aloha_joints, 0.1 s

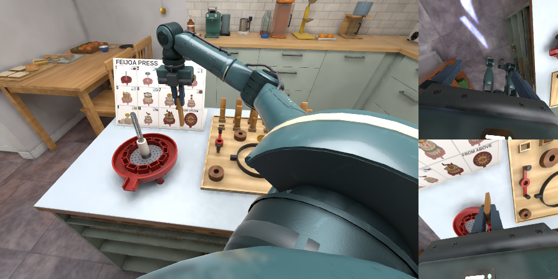R joints 76 52 -55 68 72 -109 69, 534 -431 195, -1 0 -100, -85 -53 1, 11. L joints 133 48 -109 102 -60 98 -128, 413 225 341, 0 0 -100, 0 -100 0, 110. Torso joints 376. Base. Head -50 41. Camera 84 -64 512, 49 -58 -66, -76 -65 0
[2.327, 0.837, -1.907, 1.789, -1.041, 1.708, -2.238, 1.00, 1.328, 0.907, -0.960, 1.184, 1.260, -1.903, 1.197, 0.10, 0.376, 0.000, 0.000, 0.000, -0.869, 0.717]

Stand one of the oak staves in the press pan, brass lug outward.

[2.327, 0.838, -1.907, 1.790, -1.042, 1.707, -2.238, 1.00, 1.374, 0.848, -1.010, 1.180, 1.279, -1.903, 1.572, 0.06, 0.377, 0.000, 0.000, 0.000, -0.867, 0.717]
